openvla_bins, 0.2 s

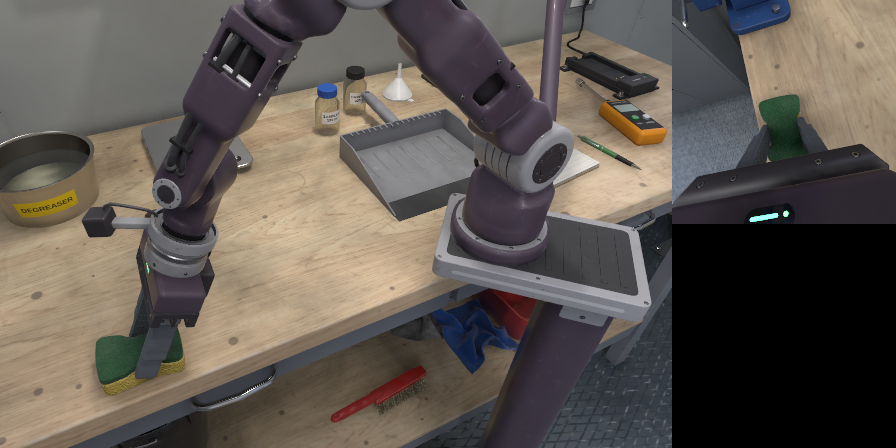R -230 151 606, -40 79 46, -40 -61 69, 46. Camera 538, 1 -76 -65

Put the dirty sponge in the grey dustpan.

132 115 143 128 128 128 102
